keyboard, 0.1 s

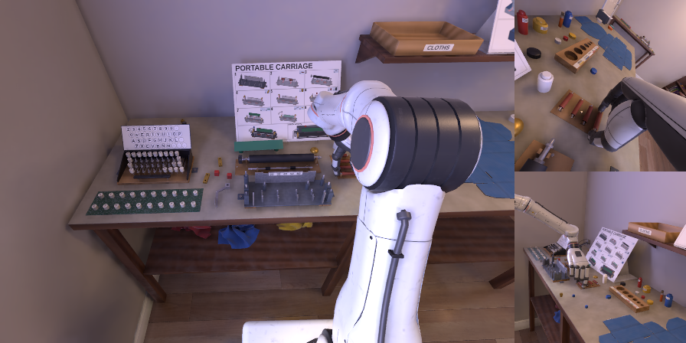R 320 606 607, 0 100 0, 100 0 4, 33, tips 22 29 177, 21 105 178, 9 62 101, -14 57 90, -30 56 81. Base. Camera 628, 0 71 71, 100 0 0

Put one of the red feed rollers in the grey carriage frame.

> x15
